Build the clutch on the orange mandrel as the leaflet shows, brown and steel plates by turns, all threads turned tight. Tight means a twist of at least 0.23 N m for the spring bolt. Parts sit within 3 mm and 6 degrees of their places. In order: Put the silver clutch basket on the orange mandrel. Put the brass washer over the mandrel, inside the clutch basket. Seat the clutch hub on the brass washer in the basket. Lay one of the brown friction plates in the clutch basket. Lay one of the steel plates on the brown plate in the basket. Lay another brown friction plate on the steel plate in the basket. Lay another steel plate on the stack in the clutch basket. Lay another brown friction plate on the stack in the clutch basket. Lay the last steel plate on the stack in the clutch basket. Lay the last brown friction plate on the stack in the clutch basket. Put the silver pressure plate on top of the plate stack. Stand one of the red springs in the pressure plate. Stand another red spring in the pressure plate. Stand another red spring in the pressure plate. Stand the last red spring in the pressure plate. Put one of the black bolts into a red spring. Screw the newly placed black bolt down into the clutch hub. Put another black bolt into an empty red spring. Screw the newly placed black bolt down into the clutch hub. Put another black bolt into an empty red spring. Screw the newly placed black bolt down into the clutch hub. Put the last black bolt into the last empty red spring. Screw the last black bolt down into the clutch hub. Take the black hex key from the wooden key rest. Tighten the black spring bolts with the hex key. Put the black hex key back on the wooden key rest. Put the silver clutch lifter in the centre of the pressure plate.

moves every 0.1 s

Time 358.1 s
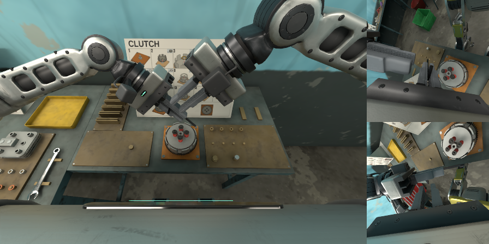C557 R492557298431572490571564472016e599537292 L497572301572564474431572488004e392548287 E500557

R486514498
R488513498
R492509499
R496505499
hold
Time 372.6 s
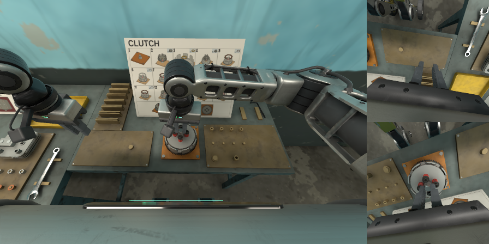C557 R495599306500600500400500509014e566551303 L419590300500600500401500511022e368530250 E500557

hold
hold
hold
hold
R501497500
R501493500
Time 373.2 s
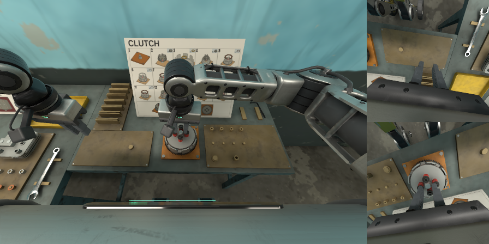C557 R495599306500600500400500509022e567551303 L419590300500600500401500511022e368530250 E500557

R506488499
R515485497
R527485494500500499518e525490497
R538488491e536490492
R545491491499500500500
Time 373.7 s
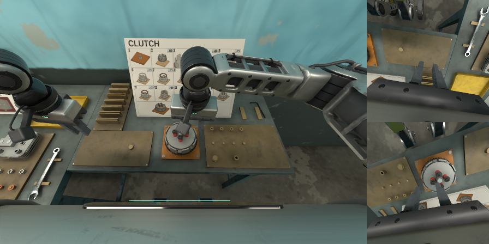C557 R506591304500600501400500509040e577547301 L419590300500600500401500511022e368530250 E500557

R547492490
R547492490
R547492490
R547493490
R545493491
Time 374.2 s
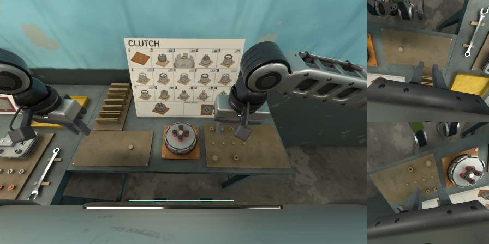C557 R532587298500600500400500509040e603543287 L419590300500600500401500511022e368530250 E500557

R537494492
R525495494
R514497497 L500500500
hold
hold
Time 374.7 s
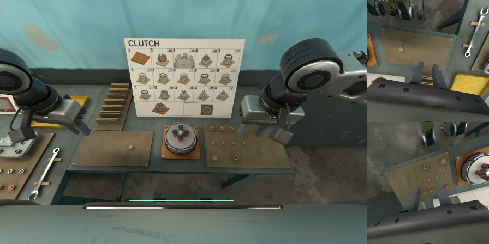C557 R544585295500600500400500509040e613539276 L419590300500600500401500511022e368530250 E500557

R500501500
hold
hold
hold
hold
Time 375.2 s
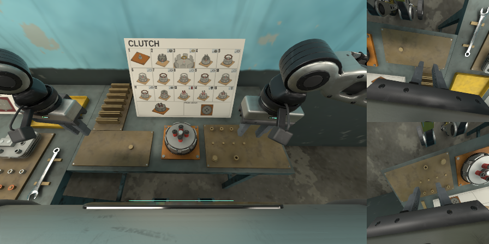C557 R544585295500600500400500509040e613539276 L419590300500600500401500511022e368530250 E500557

hold
hold
hold
hold
hold
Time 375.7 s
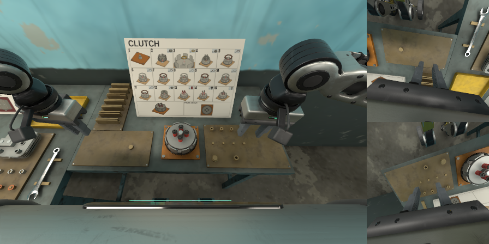C557 R544585295500600500400500509040e613539276 L419590300500600500401500511022e368530250 E500557

done
